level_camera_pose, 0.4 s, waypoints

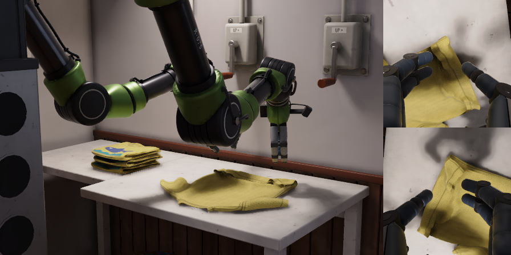R 228 338 1431, 7 99 8, -16 9 -98, 40, tips 0 -29 146, 12 28 147, -12 28 147. L 88 339 1546, 7 99 8, 93 -9 35, 40, tips 0 29 146, 12 -28 146, -12 -28 146. Base. Camera 431, 0 18 98, 100 1 0
R557585608507599508484509402040t500500500i500500500m500500500 L522585637507599508593491535040t500500500i500500500m500500500 B500500500

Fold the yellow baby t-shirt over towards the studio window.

R556587604505600505477506403028t500510497i500492498m500492498 L520587633504600505591494540029t500491497i500507499m500506499
